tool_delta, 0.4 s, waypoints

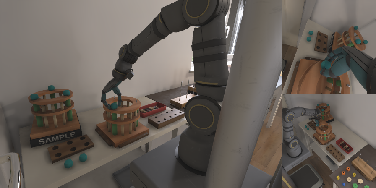R -107 270 603, 22 98 2, -97 22 -9, 30, tips 13 18 105, 20 61 106, 5 61 105. Base. Camera 442, 1 34 94, 100 -3 0

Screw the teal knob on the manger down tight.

R501500500499473376499t500499500i500501500m500499500 B500500500
